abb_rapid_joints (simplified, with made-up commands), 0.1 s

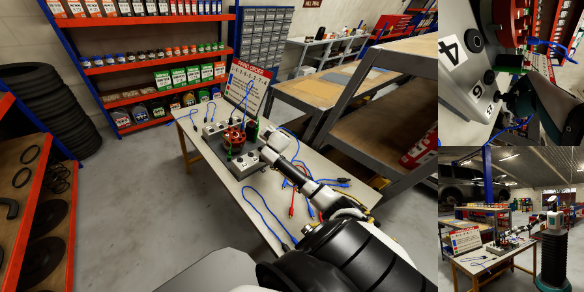R joints -1 50 96 3 -52 0, 464 -602 113, 9 -73 -67, 100 10 3, 4, tips 10 35 123, 15 65 125, 6 45 62, -10 43 56, -22 42 51. Torso joints 365. Base. Head -30 42. Camera 75 -47 651, 62 -37 -69, -50 -87 1
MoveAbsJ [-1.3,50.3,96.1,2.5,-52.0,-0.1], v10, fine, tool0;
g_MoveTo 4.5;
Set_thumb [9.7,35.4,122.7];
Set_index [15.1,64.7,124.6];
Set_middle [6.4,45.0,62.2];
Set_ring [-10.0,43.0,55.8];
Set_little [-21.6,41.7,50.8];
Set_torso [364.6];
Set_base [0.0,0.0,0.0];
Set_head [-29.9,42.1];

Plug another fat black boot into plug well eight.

MoveAbsJ [0.0,45.9,93.5,-3.6,-52.8,3.3], v300, fine, tool0;
g_MoveTo 0.0;
Set_thumb [19.5,71.0,104.1];
Set_index [24.6,21.0,98.6];
Set_middle [6.4,45.1,62.2];
Set_ring [-10.1,43.3,55.6];
Set_little [-21.2,41.4,51.6];
Set_base [0.0,0.1,0.0];
